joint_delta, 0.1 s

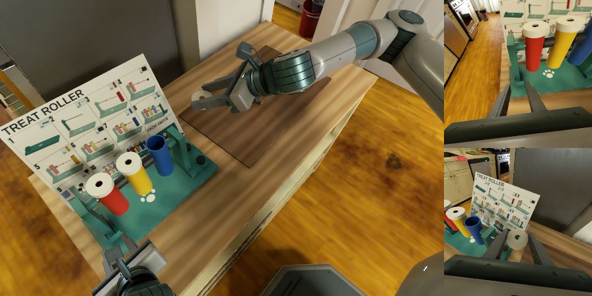R joints 91 36 -83 116 -134 70 66, 725 -73 1121, 76 28 -59, 35 -94 0, 56. L joints 28 39 -16 133 -151 98 36, 627 314 988, 74 -1 -67, -1 -100 0, 40. Torso joints 710. Base. Camera 358 244 1623, 37 -40 -84, -73 -68 0

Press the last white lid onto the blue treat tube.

R497436507495497516513490 L498500500500500498500500 T501 B500500500
